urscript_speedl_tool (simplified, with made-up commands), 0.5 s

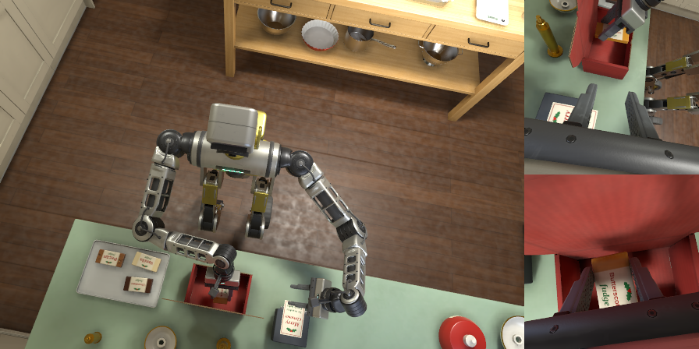R -42 1310 56, -6 85 -53, -99 -1 11, 49. L 192 1185 54, -69 71 12, 18 0 98, 40. Base. Camera 1428, 7 93 36, 100 -8 0

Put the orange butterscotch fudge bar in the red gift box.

right: speedl(in_tool([0.006, -0.039, 0.008, -0.07, -0.01, 0.09]), a=5)
right: rq_move(148)
left: speedl(in_tool([0.000, 0.000, 0.000, 0.00, 0.00, 0.00]), a=5)
left: rq_move(163)
set_base([0.000, 0.000, 0.000])
